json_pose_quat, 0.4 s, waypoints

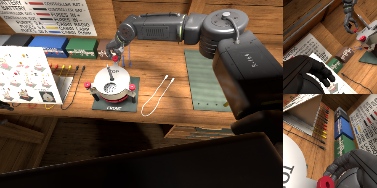R 601 53 997, 0 0 -100, 55 84 0, 23, tips 13 20 104, 20 55 105, 5 56 105, -8 36 47, -19 35 43. L 341 441 1031, 37 -21 -91, -78 45 -42, 32, tips 13 -17 105, 20 -62 105, 5 -61 105, -8 -34 56, -18 -33 50. Base. Camera 119 -7 1444, 49 -8 -87, -15 -99 0
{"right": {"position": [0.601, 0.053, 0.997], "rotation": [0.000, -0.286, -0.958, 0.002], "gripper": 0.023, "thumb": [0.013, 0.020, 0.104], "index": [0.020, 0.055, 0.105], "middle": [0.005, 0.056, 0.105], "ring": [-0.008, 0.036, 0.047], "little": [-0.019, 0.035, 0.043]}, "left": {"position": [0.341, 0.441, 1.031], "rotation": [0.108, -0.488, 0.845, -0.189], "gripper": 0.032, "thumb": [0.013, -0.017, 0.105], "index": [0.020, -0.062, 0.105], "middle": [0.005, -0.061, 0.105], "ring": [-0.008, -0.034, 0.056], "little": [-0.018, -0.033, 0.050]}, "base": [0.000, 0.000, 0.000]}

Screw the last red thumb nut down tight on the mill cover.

{"right": {"position": [0.601, 0.053, 0.990], "gripper": 0.008, "thumb": [0.014, 0.029, 0.102], "index": [0.019, 0.048, 0.103], "middle": [0.005, 0.054, 0.105], "ring": [-0.008, 0.036, 0.048], "little": [-0.018, 0.035, 0.043]}, "left": {"thumb": [0.013, -0.017, 0.104]}}
